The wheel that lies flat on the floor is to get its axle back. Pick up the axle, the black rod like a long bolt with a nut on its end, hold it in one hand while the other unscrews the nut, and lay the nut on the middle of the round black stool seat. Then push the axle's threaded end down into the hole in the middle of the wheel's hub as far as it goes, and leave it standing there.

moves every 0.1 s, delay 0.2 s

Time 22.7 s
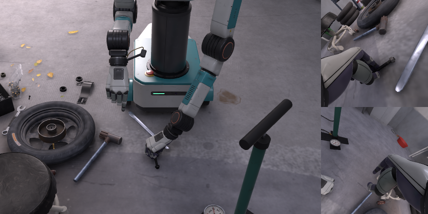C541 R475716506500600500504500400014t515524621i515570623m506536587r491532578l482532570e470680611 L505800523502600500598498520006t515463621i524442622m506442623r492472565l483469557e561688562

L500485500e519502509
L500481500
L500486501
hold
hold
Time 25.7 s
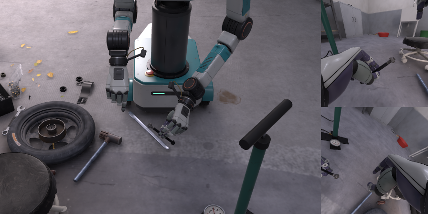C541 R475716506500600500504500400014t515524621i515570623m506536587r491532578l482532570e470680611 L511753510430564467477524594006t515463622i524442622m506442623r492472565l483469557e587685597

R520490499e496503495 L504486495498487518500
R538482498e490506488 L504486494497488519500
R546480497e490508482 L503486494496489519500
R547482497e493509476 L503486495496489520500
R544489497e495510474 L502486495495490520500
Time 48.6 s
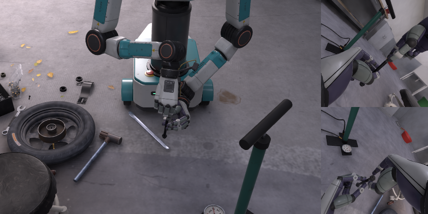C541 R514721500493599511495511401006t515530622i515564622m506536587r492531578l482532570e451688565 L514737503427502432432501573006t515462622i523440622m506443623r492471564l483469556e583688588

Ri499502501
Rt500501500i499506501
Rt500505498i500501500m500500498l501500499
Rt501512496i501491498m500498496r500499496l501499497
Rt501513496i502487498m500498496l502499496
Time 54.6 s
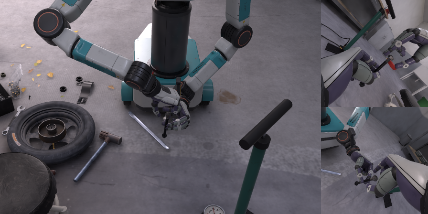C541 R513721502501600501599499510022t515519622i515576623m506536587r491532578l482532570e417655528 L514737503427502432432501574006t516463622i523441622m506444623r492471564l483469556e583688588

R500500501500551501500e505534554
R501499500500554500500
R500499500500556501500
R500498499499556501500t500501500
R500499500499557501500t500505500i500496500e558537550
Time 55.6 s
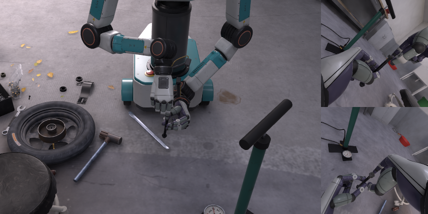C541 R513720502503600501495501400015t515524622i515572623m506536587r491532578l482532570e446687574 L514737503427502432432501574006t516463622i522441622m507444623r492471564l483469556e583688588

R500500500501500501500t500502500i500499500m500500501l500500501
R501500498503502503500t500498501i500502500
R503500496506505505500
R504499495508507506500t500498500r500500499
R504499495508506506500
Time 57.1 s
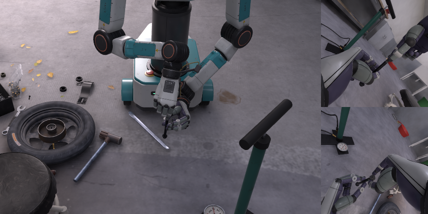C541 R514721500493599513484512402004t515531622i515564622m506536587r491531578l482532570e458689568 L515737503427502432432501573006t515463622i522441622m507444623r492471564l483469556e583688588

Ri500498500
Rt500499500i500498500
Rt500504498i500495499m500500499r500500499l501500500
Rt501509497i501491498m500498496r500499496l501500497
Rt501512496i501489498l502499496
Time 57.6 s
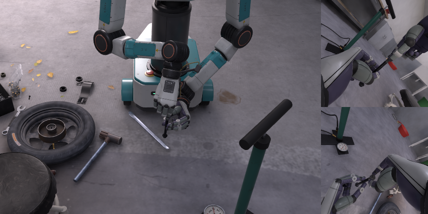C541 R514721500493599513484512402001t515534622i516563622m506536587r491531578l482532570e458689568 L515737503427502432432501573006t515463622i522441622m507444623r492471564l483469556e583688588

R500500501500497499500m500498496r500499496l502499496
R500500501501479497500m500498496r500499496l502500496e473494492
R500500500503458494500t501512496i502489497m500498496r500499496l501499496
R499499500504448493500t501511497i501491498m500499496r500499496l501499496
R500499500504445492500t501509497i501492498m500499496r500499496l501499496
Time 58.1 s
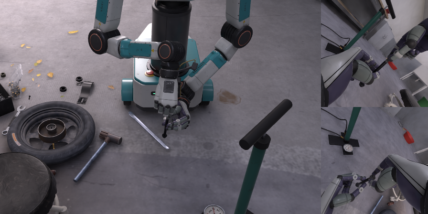C541 R514721500493599513516514402000t515535622i516562622m506533581r492530573l483531564e447687565 L514737503427502432432501574006t515463622i522440622m507444623r492471564l483469556e583688588

R500499500504444492500t501511496i501490497m500499496r500499496
R499499501505445492500t501510497i502490498m500499496r500499496l500500498
R499499500505445492500t501511496i502488497m500499496r500499496l500501498
R499499500505445492500r500500496
R499499500505445492500m500500497l500501499
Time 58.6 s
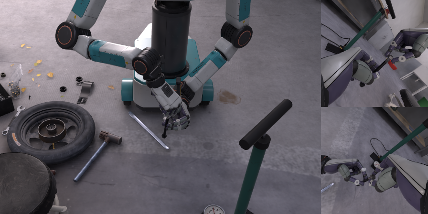C541 R514721500492599513596511476000t515535622i516562622m507531574r492528567l483530558e426673544 L514737503427502432432501573006t515463622i522441622m507444623r492471564l483469556e583688588

R500499499505445492500
R500499499505445492500r500500497
R500499500505444492500m500501498
R501499501505444492500
R501499500505444493500
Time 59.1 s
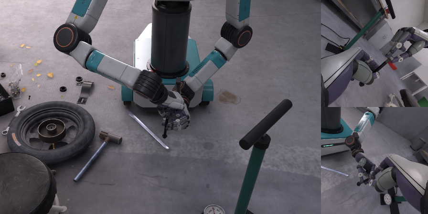C541 R514721500493599513571496571000t515535622i516562622m507532571r492528565l483531557e436666522 L514737503427502432432501573006t515463622i522441622m507444623r492471564l483469556e583688588

R501499500504444493500e543487469
R501499501504444493500e539474464
R501499500504445493500e537463461
R499499499504445494500e537459464 Li501502500m499507497
R499499499504445494500e534469476
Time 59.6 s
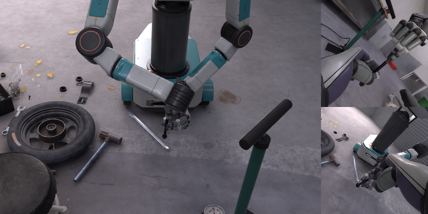C541 R514721500494599513474486595000t515535622i516562622m507532570r492528564l483531557e457655504 L514737503427502432432501573006t515463622i522441622m507444623r492471564l483469556e583688588

R499498500504448494500t501509497i501491498r500501499e530475484
R500499501503466496500t500504499i500497499r500500499
R500499500t500499500i501500500r500499500e507492495
Ri501500500r500499500
R500499500500500500500t500499500i500501500
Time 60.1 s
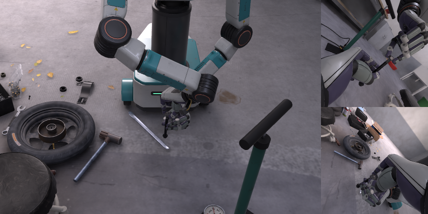C541 R514721500493599513422486562000t515535622i516564622m507532570r492528565l483531557e469643495 L514737503427502432432501574006t515463622i524441622m506444623r492471564l483469556e583688588

Rt500499500
Rt500498500i499503500
Rt500493500i499506501m500500503r500501502l500500502
Rt500492500i499507501m500502506r499501505l499501505
Rm500501507r499501506l500500506
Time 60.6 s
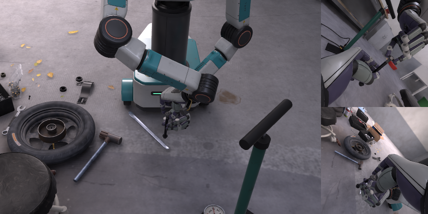C541 R514720500493599513422486562004t515531622i515567623m507532571r492528566l483531557e469643495 L514737503427502432432501573006t515463622i524441622m506444623r492471564l483469556e583688588

Ri500501500m500503511r499502508l500501509
Ri500499500l500500506
Rm500502505r500502505l500501504
Rm500501503l500501502
R500499500500502500500m499501503r500501502l500501504
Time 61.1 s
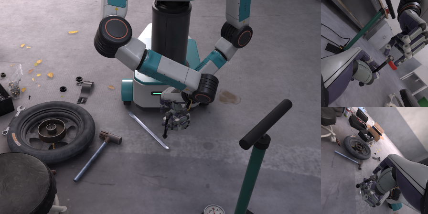C541 R514720500493599513422486562014t515525622i515571623m507536584r491531576l482532567e469643495 L514737503427502432432501573006t515463622i524441622m506444623r492471564l483469556e583688588

R500499500498521503500t500496500i500503500 Lt501490496i499502499
R500500500497542506500t500494500i500505500l500500502
R500500501496553507500i500505500m500500501e471508507
R500500500496555507500
R500499500496555506500e458504510
R500500501496555506500
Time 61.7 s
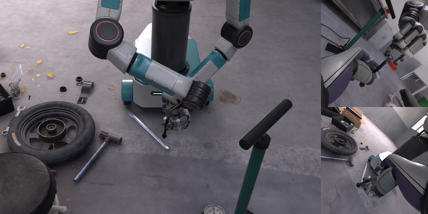C541 R514720500492599513475486596022t515520622i515575623m506537587r491531578l482532570e458646498 L514737503427502432432501574006t515463622i523440622m506444623r492471564l483469556e583688588

R500499500496555507500
R499499500496555507500e450500519
R500499500496555506500
R500499501496554506500
R500499501496552506500
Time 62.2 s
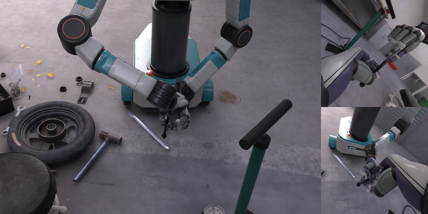C541 R514721499492599513578498563022t515519622i515576623m506537587r491531578l482532570e433647508 L514737503427502432432501574006t515463622i523440622m506444623r492471564l483469556e583688588

R501498502496549505500e470509530
R501499502496547505500e478527541
R500499501496548506500e488540551
R500499500495549507500e499544553
R500499500495552507500
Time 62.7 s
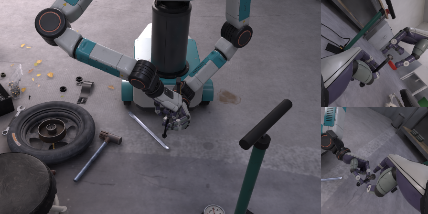C541 R514721500493599515596511475022t515519622i515576623m506537587r491531578l482532570e419656527 L514737503427502432432501574006t515463622i523440622m506444623r492471564l483469556e583688588

R500500500495555507500
R501499500494555508500
R501498500494555508500t500504500i500495500
R502498500495555508500t500503500i500494500 L501499500
R502498501496547507500t501508499i501490499m500499498r500499498l501500499e550525515
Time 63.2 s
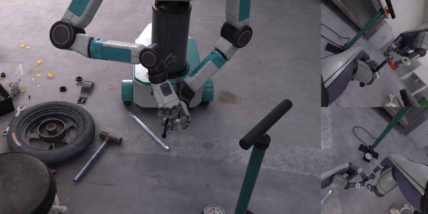C541 R514721500494599514528515405021t515520622i515575623m506537587r491531578l482532570e432677546 L514737503426502432432501574006t515463622i523440622m506444623r492471564l483469556e583688588

R501498501497526505500t500502500i500499500m500500499r500500499l500500501
Rt500502500
Ri499503500m500500501
hold
hold
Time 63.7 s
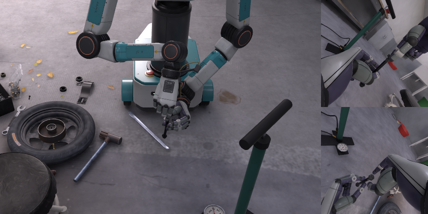C541 R514720500493599513484512402014t515524622i515570623m506536586r491531578l482532570e445683550 L515737503426502432432501574006t515463622i523440622m506444623r492471564l483469556e583688588

R501499500 L500500500t501491497i500504499
R502499499
R502500498
hold
L500499500
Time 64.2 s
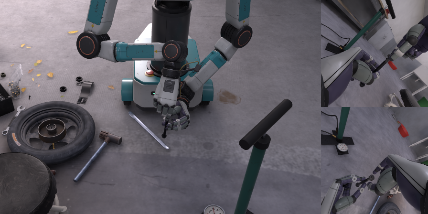C541 R514720500493599513485512402014t515525622i515570623m506536587r491532578l482532570e446683550 L514737503427502432432501573006t515463622i523441622m506444623r492471564l483469556e582688588

R500499501
hold
R500499502500500501500
R501500503499501502500t500501500
Rt500504500i500497500
R500500501t500505500i501493499
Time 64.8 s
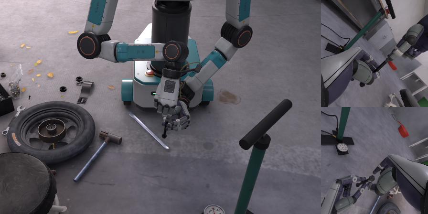C541 R515720500492599513484512402014t515525622i515570623m506536587r491532578l482532570e447684550 L514737503427502432432501573006t515463622i523441622m506444623r492471564l483469556e583688588

Ri501496500
Rt500504500i501497500
Rt500504500i500499500
Rt500504500i500497499
Rt500501500i500498500
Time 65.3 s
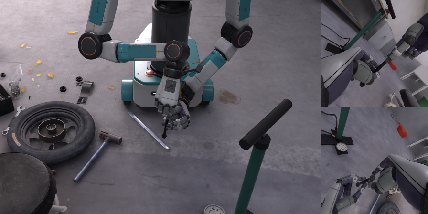C541 R515720500491599512483511402005t515531622i516565623m506536587r491532578l482532570e447684550 L514737503427502432432501574006t515463622i523441622m506444623r492471564l483469556e583688588

Rt500505498i500494499m500499498r500499498l501500499
Rt500509497i501490498m500498496r500499496l502499496
R500499500500499500500t501511496i502489497m500498496
R500499500502481498500t501512496i502488497m501498496r500499496l502499496
R500500500504459495500m501498496r500499496l502499496e457480486
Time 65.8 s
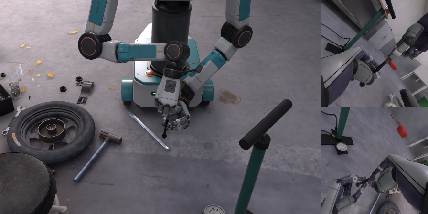C541 R515720500491599512484511402000t515533621i516561622m506535584r491531576l483531568e447684550 L515737503427502432432501573006t515463622i524441622m506444623r492471564l483469556e583688588

R499499500504448493500t501512496m500499496r500499496l501499496
R499499500505445493500m500499496r500499496l501499496 L500499500
R499499501505445492500m500499496r500499496e461462470
R499499500506445492500t501510497i501490498m500499496r500499496l501500498
R499499500506447492500m500499496r500499496
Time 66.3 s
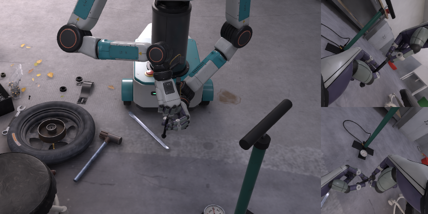C541 R515721500490599512561516422000t515534621i516561622m507533578r492529571l484530561e424669539 L514737503426502432432501574006t515463622i523441622m506444623r492471564l483469556e583688588

R500499499505449492500t501509497i501491498m500500496r500499496l500501499e496468461
R501499499505450493500t501508498i501494499r500500496e506465454 L501499500
R500499499505451494500t501506498i501496499r500500498l500501500
R500499499505451493500t501505499i501497500m500501501r500501499l500501502e525487468
R500500500505448493500t500505499i500498500m500501504r500501501l500501504
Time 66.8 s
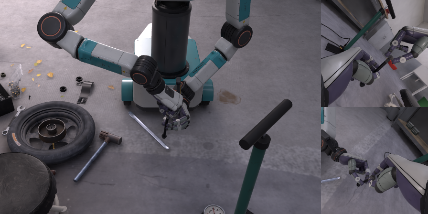C541 R515720500490599512599509508000t515533622i516561622m507532573r492528567l483530558e424652518 L515737503427502432432501574006t515464622i523441622m506444623r492471564l483469556e583688588

R500499499505446493500t500504499m500501505r500501502l500501505
R500499500506445493500t500505498i500496499m500501504
R501499500505444494500t501506498i501495499
R501499500505444494500t500507498i501493499l501500501e551495479
R500499500505445494500t501511496i502489497m500499497r499500497l501500499
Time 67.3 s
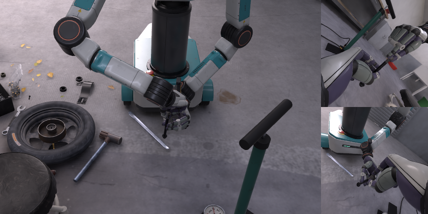C541 R515721500492599512548493587000t516534622i516562622m507533577r492529570l483531562e445651505 L515737503427502432432501573006t515464622i523441622m506444623r492471564l483469556e583688588

R500499499504445494500t501512496i502487497m500499496r500499496l501500497
R501499500504444494500t501511496i502488497m500499496l501500497e540491489
R501499500504444494500m500499496r500500496l501500497e538481486 L500499500
R501499499504453495500t501507498i501493499m500500499r500500498l500500499 L500499500
R500499499502474498500t500502500i499500500m500500501r500500501l500500501e515490494
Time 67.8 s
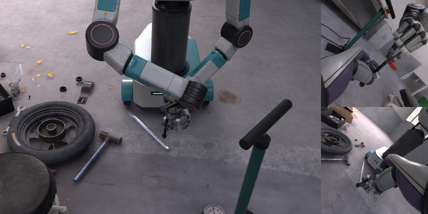C541 R515720500493599512448486584000t516534622i516561622m507532574r492529567l483531559e467646497 L515737503427502432432501574006t515464622i523441622m506444623r492471564l483469556e583688588

Rt500501500i499502500m500501502r500500502l500500502
Rt500500499i500502500
Ri500501500m500500501
Rt500499499i500501500
Rt500496500i500504500
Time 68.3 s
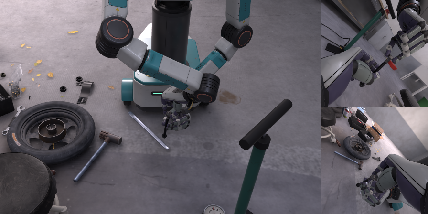C541 R515720500492599512423486562001t516533622i516563622m507533574r492529568l483531560e470643495 L515737503427502432432501573006t515464622i523441622m506444623r492471564l483469556e583688588

Rt500492500i500507500m500501505r499500503l500500504
Rm500502507l500500506
Ri499504500m500502507r500500503l500501505
R499500501499509501500t500496501i499504501m499502507r500501503l500502504
R499500501497530504500t500494501i500506501r500501503l500502504
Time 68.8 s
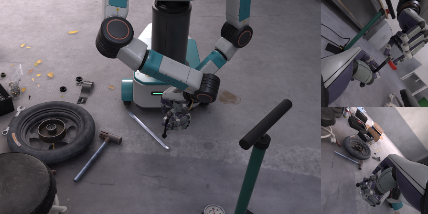C541 R515720500492599512423486562012t515525621i516570622m507534580r492529571l482531564e471643495 L515737503427502432432501573006t515464622i523441622m506444623r492471564l483469556e583688588

R500499500496547506500i500505500r500501503l500501503
R500499499496554506500r500501503e467506506
R500500500495555506500m500501501l500500502
R500500500495555506500r499501502l500500503
R499500500495555506500l500500501e452503514
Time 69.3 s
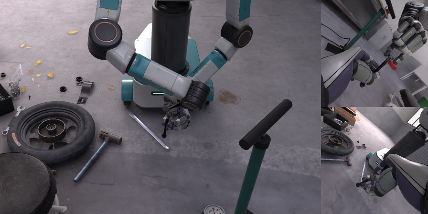C541 R515720500491599512484487598022t515519622i515576623m506536586r492530576l482532568e457647499 L515737503427502432432501574006t515464622i523441622m506444623r492471564l483469556e583688588

R499499500495555506500l500500501
R500498500495555506500l500500501
R500499501495555506500e454497522 L500499500
R500499500495553506500
R499499501495550505500
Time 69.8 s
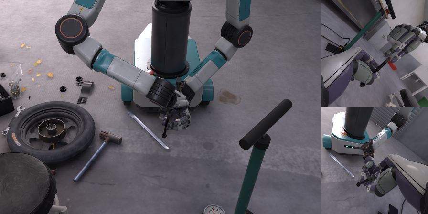C541 R515720500490599512583501555023t515519622i515576623m506536587r491531578l481532570e432647509 L515737503427502432432501573006t515464622i523441622m506444623r492471564l483469556e583688588

R500499501495547504500e473514532 L499500500
R501499502495547504500e482534545
R501500501495548506500e493544552
R500500500494551507500
R500499500494554507500
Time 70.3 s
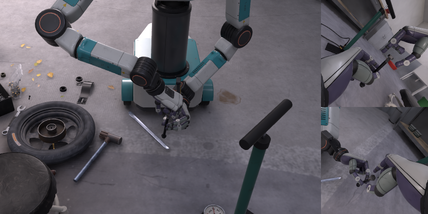C541 R515720500491599514594513468023t515519622i515576623m506536587r491531578l481532570e420658528 L514737503426502432432501574006t515464622i523441622m506444623r492471564l483469556e583688588

R501499499494555507500
R501499499493555507500t500501500i500495500
R501499500493555508500t500505500i500494500 Lt502489496i499503499m500505497
R501498501494554508500t500504499i500493499
R501498501496539506500t500503500i500498500
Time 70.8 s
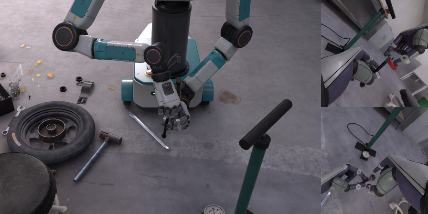C541 R515721500492599513519514403019t515520622i515572623m506536587r491531578l481532570e435678545 L514737503427502432432501574006t515463622i523441622m506444623r492471564l483469556e583688588

R501498501498517503500t500502500
hold
hold
L500499500
hold
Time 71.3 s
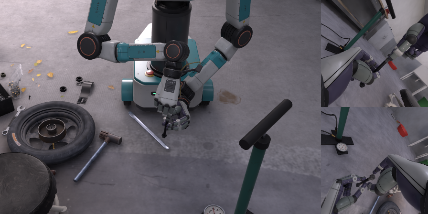C541 R514720500492599513483511402015t515524622i515570623m506537587r491531578l481532570e446683549 L514737503426502432432501574006t516463622i523441622m507444622r492471564l483469556e583688588

R501499499500500501500
R501500498501501501500
R501500498502501501500
R500500499 Lt500490496m499505498
R500500500501500500500
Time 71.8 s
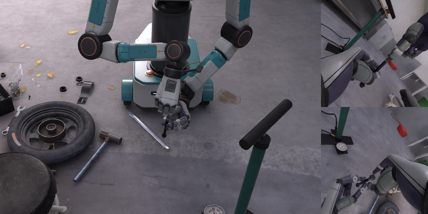C541 R515720500491599514482512402015t515524622i515570623m506537587r491531578l481532570e448684548 L515737503427502432432501573006t516463622i523441622m507444622r492471564l483469556e583688588

R499500500t500501500i500497500
Rt499505500i500493499
Rt499508500i500493499
R500499501t500505500
Rt500505500i500499500e499499497
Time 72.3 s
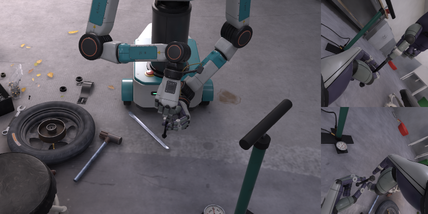C541 R515720499491598515482513402007t515528622i515564622m506537587r491531578l481532570e448683548 L515737503427502432432501573006t515463622i523441622m506444622r492471564l483469556e583688588

Rt500504500
hold
Ri500497500
Rt501504498i501496499m500499499r500500499l501500500
Rt501509496i501492498m500498496r500499496l501499497
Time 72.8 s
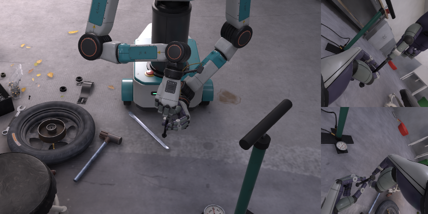C541 R515720500491598515482513402002t515533622i516563622m506537587r491531578l481532570e447683547 L514737503427502432432501574006t515463622i523440622m506444622r492471564l483469556e583688588

Rt501512495i501489497l502499496
R500500500502484498500t501511496m501498496r500499496
R500500499504461494500m501498496r500499496l502500496
R500499500505448492500i502489498m500498496r500499496l501500496e449472481
R500499500505445491500m500499496r500499496l501499496
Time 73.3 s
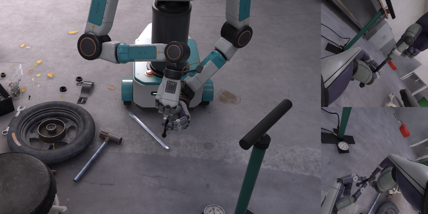C541 R515721500490598516500516401000t515535621i516562622m507534582r491530575l483531566e440680546 L514737503427502432432501574006t515463622i523440622m506444622r492471564l483469556e583688588

R500499500506445491500m500499496r500499496l501500496
R499499500506445491500t501509497i501491498m500499496r500499496l501500496
R499498501506447490500t501508498i500494499m500499496r500499496
R500498500506449490500t501507498i500496499m500499496r500500496l500500498e492464460
R500499500506450491500t501506498i501497499m500500497e503459451
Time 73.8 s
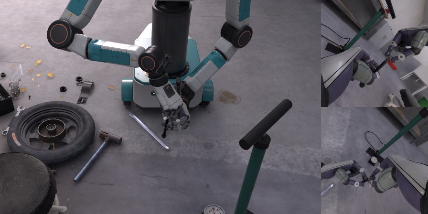C541 R515721500489598515590516460000t515534622i516561622m507532575r492529568l484531559e422663531 L515737503427502432432501573006t515463622i523441622m506444622r492471564l483469556e583688588

R498499498505451492500t500505499i500498500m500501499l500500502e514465454
R498499498505450492500t500504499m500501502r500501499l500500503
R500499499506447492500t500506498i500497499r500501500l500500504
R501499500507445491500i501496499
R501499500506445491500t501507498i501493499r500500498l501500501e548500476
